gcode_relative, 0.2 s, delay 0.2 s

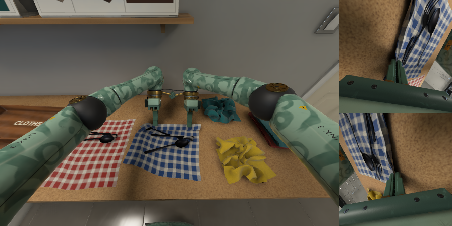R 533 -93 840, -54 1 -84, 84 -1 -54, 2. L 537 67 844, -54 1 -84, -84 0 54, 2. Base. Head 0 46. Camera 195 0 1264, 70 0 -72, 0 -100 0

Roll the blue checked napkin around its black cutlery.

T1 G91 G1 X6.7 Y0.6 Z9.2 A-0.1 B-1.6 C0.0 S22.9
T2 G91 G1 X5.8 Y-0.5 Z9.2 A0.2 B-1.5 C-0.1 S20.6
